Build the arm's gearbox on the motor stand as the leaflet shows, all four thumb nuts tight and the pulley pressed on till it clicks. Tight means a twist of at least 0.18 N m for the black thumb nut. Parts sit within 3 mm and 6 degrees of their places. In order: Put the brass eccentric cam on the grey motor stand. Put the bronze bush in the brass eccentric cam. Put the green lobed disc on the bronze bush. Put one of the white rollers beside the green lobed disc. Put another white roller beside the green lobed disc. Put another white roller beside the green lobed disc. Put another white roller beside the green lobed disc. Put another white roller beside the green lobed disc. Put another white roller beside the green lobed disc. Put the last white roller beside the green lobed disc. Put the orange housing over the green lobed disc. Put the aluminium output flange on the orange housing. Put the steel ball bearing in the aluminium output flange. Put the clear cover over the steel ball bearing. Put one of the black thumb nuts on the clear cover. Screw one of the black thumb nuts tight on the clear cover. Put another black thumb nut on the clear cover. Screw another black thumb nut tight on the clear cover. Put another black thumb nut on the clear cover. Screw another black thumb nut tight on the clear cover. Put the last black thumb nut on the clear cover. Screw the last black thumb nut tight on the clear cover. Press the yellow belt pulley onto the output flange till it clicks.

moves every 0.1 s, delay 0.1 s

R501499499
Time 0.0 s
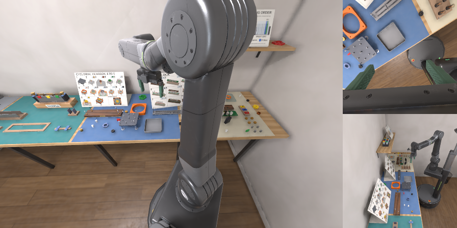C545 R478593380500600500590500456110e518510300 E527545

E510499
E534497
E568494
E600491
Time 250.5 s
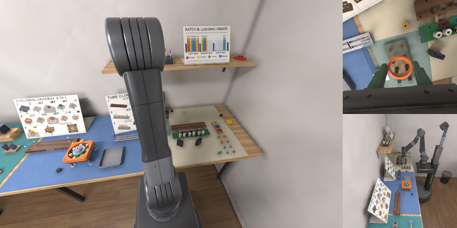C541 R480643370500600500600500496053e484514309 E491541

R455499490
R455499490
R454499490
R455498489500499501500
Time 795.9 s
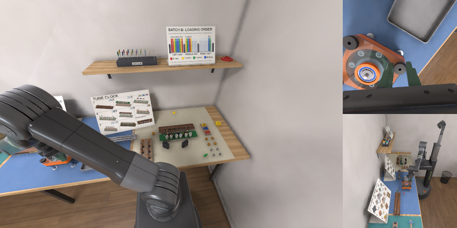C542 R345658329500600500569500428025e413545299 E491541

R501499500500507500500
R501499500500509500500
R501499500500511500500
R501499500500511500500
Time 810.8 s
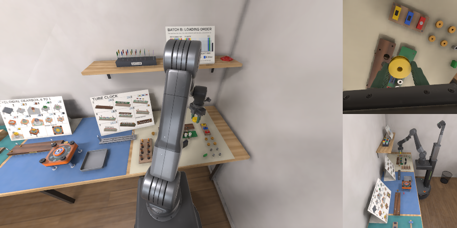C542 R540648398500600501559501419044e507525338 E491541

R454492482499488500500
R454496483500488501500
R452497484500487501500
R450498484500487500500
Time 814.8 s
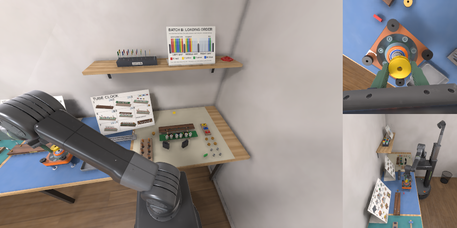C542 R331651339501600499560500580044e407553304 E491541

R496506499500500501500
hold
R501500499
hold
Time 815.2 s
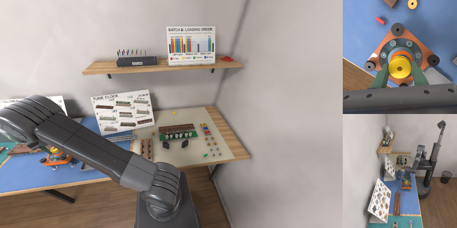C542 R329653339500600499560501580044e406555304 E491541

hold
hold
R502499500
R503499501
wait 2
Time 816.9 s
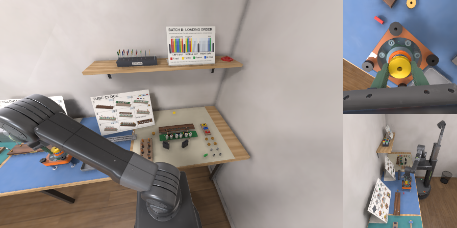C542 R330654340500600499560501580044e406555305 E491541

hold
R502501500
R502501500
R501501500
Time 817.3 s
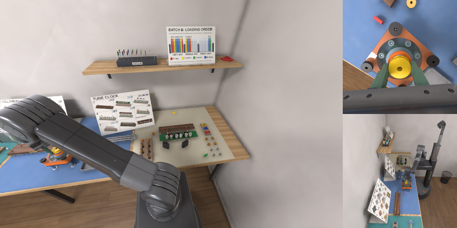C542 R330655340500600499560501580044e406555305 E491541

R501502500
R501502500
R502501500
R502501500
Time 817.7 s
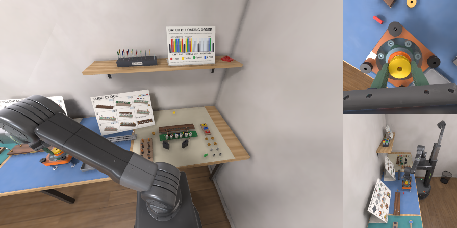C542 R330656340500600499560501580044e406555305 E491541

R502501500
R502502500
R502502500
R502502500
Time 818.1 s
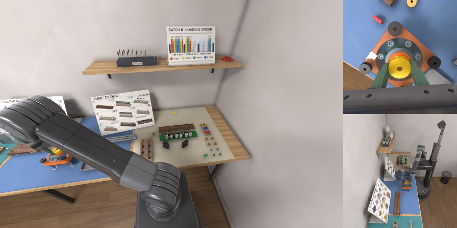C542 R330657340500600499560501580044e406555305 E491541

R502503500
R501499500500500500500
hold
hold
hold
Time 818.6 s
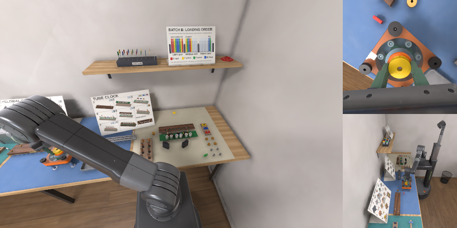C542 R330657340499600499560501580044e406556305 E491541

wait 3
R502499500
hold
R502500500
R502500501
hold
R501501501
R501502500
hold
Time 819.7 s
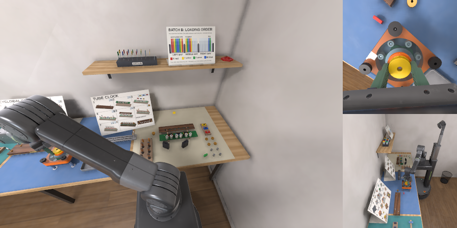C542 R330657340499600499560501580044e405556305 E491541

hold
R502503500
hold
R501504500
hold
R501505501
R501506500
hold
R502507500
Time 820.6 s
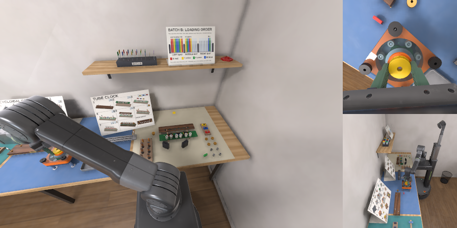C542 R330657340499600500560501580044e405556305 E491541

hold
R501500500
hold
hold
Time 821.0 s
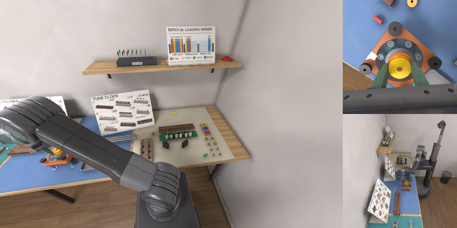C542 R330657340499600499560501580044e405556305 E491541

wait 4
R502499500
hold
R502498500
hold
R502497500
hold
R501497500
R501499500
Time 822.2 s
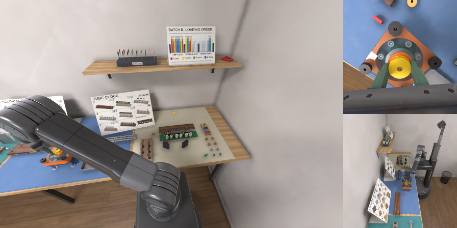C542 R330657340499600499560501580044e406555305 E491541

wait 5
R502499500500500500518
hold
hold
hold
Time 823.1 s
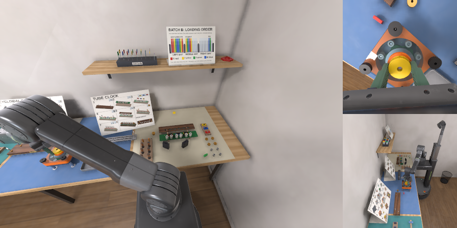C542 R330657340499600499560501580062e406555305 E491541

R501499500
hold
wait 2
R501494499
R501487499
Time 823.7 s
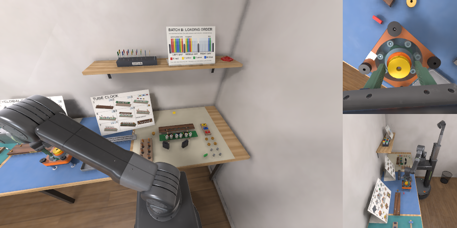C542 R330657340500600499560501580062e406555305 E491541

R501480499
R502476499
R504470498
R506466495
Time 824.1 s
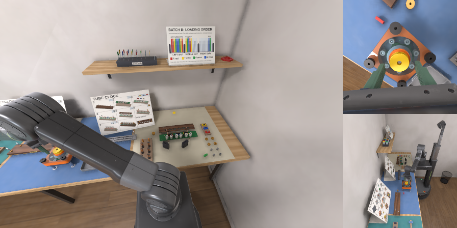C542 R331648340499600499560501580062e409551304 E491541

R510465492
R513467490
R512471491
R510477493
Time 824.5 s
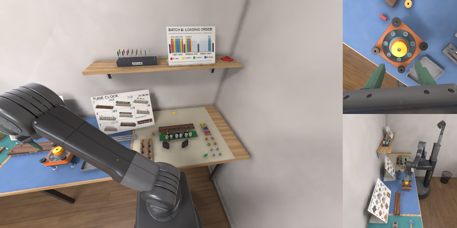C542 R335633336499600499560501580062e416542301 E491541

R507483495
R506488497
R504493498
hold
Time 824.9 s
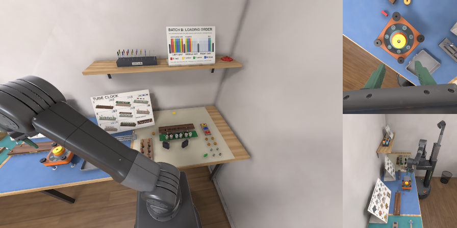C542 R337626335499600499560501580062e419539300 E491541

hold
hold
R501499500501500500500
hold
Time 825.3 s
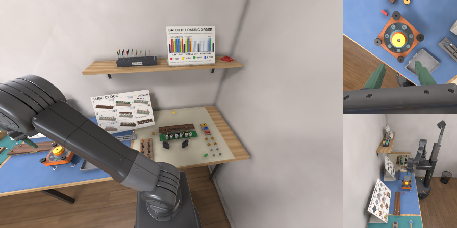C542 R337626334500600500560501580062e419539300 E491541

hold
hold
hold
hold
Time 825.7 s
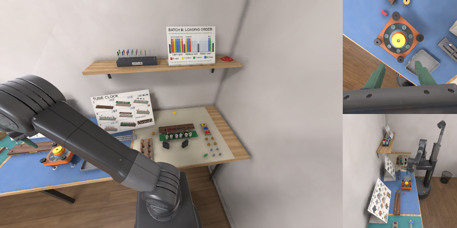C542 R337626334500600500560500580062e419539300 E491541

hold
hold
hold
hold
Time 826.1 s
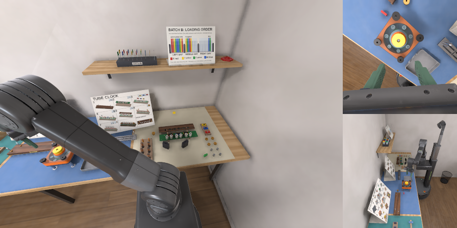C542 R337626334500600500560500580062e419539300 E491541

done
